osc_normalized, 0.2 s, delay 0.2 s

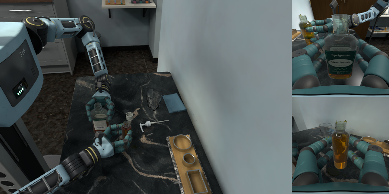R 453 -42 102, 71 71 -4, 71 -71 1, 30, tips 19 -23 131, 19 24 131, -19 24 131, -19 -23 131. L 336 48 99, 9 -99 -11, -100 -9 0, 65, tips 19 41 131, 19 -41 131, -19 -40 131, -19 41 131. Base. Camera 520 -533 717, 1 76 -65, 100 1 3

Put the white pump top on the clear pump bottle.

[0.000, 0.000, 0.000, 0.000, 0.000, 0.000, 0.73, 0.000, 0.000, 0.000, 0.000, 0.000, 0.000, 0.000, 0.000, 0.000, 0.000, 0.000, 0.000, 0.000, 0.000, 0.000, 0.000, 0.000, 0.000, 0.10, 0.001, 0.012, 0.000, 0.000, -0.012, 0.006, 0.000, -0.012, 0.006, 0.000, 0.018, 0.006, 0.000, 0.000, 0.000]
